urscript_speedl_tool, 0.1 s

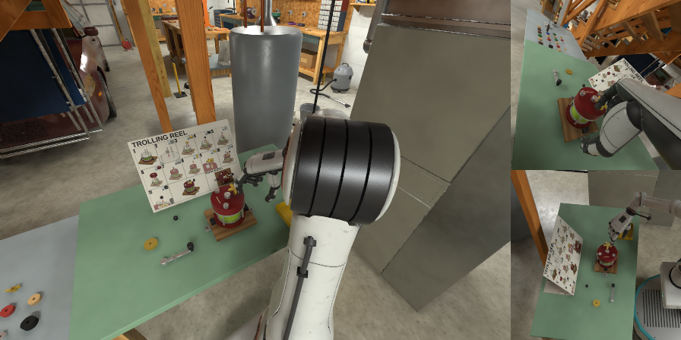R -3 562 552, -17 98 4, -96 -17 22, 53, tips 22 16 177, 22 117 178, 9 62 106, -14 57 94, -30 56 85. Base. Camera 722, 0 63 77, 100 0 0

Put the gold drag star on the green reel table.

speedl(in_tool([0.016, 0.009, -0.045, -0.01, 0.00, 0.04]), a=5)
rq_move(171)
set_thumb([0.000, 0.040, -0.030])
set_index([-0.005, -0.049, -0.055])
set_middle([0.000, 0.000, 0.000])
set_ring([0.000, 0.000, 0.000])
set_little([0.000, 0.000, 0.000])
set_base([0.000, 0.000, 0.00])
